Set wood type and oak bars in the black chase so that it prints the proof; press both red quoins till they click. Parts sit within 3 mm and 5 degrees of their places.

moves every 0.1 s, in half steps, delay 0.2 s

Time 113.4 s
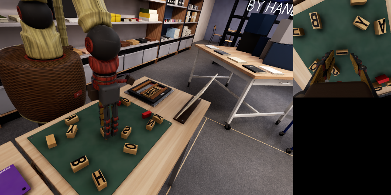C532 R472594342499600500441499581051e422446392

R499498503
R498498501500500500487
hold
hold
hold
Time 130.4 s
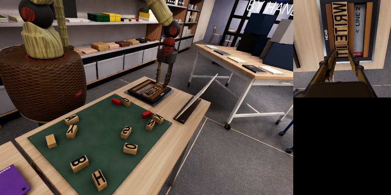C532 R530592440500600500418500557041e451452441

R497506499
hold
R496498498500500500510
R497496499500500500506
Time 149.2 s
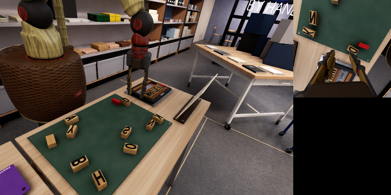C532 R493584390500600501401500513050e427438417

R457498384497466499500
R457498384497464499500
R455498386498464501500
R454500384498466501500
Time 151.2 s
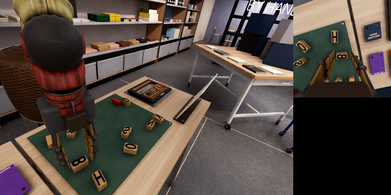C532 R462587308499600500425500433051e417451376

R498528504
R498518501
R499508503
R499502503
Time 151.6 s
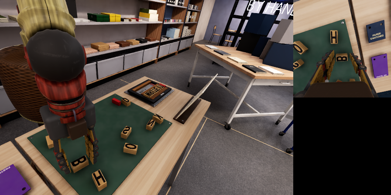C532 R462593308499600501425500433051e418454374

hold
hold
R498496501500500500487
hold
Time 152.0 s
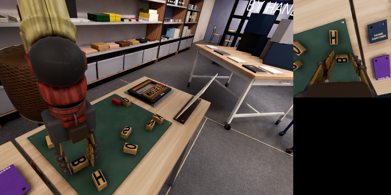C532 R462595308499600500425500433051e419455373

R498496504
hold
hold
hold
hold
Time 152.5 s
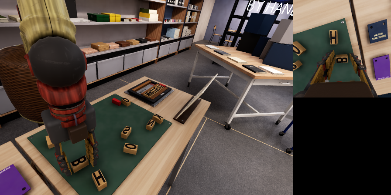C532 R462595308499600500425500433044e419455374

hold
R498496501499500498496
hold
R499496503500500500500
hold
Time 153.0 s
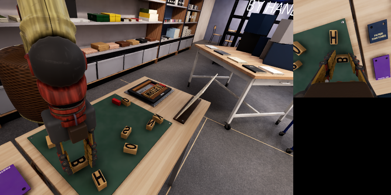C532 R462595308499600500425500433041e418455374

hold
hold
hold
hold
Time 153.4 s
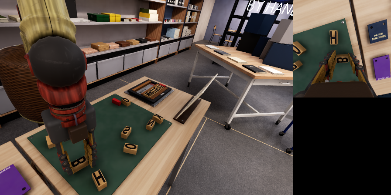C532 R462595308499600500425500433041e419455374

hold
R499496506
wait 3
R499480503
R500462507500498500500
R509450535500486500500
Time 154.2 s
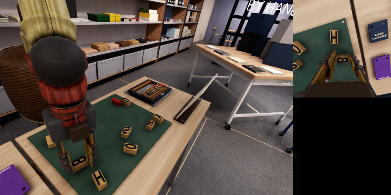C532 R462595309499600501425500433041e418455374

R518452567501472502500
R530462596501458502500
R535478611502450503500
R537490617504448502500
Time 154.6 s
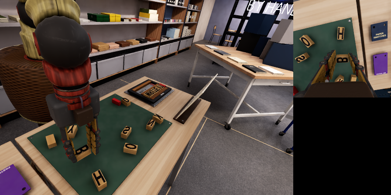C532 R464587315499600500432500426041e417449380

R537490617506446501500
R535492618506446501500
R536494620506446501500
R536494620506446501500
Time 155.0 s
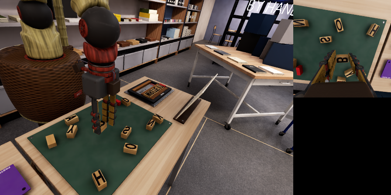C532 R472584339497600501464500407041e420443393

R538494619506446501500
R538496619506446501500
R538498619508446502500
R538500619508446502500
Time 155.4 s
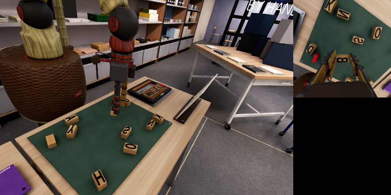C532 R480583364495600502503502400041e423439405

R538500619507446500500
R536502620509446499500
R537502617509446499500
R537506617509446499500
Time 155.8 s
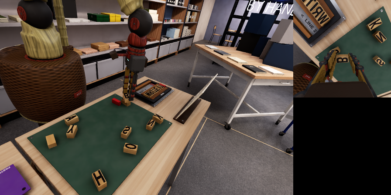C532 R489583388492600503541506409041e428438416

R536508613509448499500
R529512594509458499500
R521514568506470498500
R512510536503484498500
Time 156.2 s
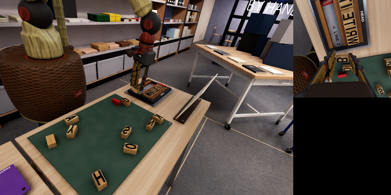C532 R497585413490599505572510432041e433440426

hold
hold
hold
hold
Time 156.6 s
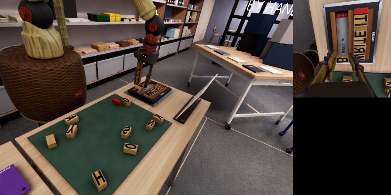C532 R500587422490599506582511443041e436441430

hold
hold
R498498497
hold
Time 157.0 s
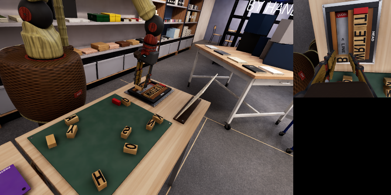C532 R500587422490599506581512443041e436442430

hold
hold
hold
R497502499
R496506498
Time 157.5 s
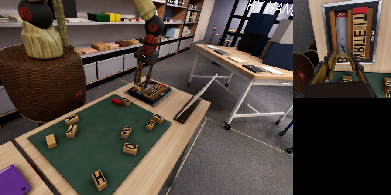C532 R500587422490599506581512443041e436442430

R496508498
R499508498502498499500
R499508498
R501506497
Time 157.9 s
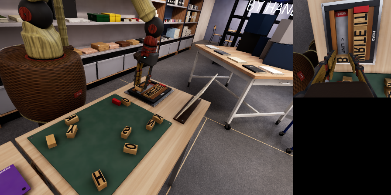C532 R500589422490599506581512443041e437443429

R502502496
R499502498497500495500
R494502499492500488500
R493504500491500487500
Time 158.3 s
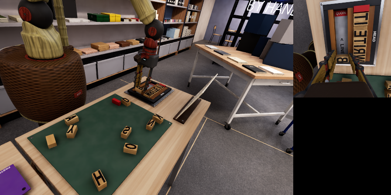C532 R501591421490599507582512444041e438444429

R492504498492500488500
R492506498494500492500
R494506499
R496506501
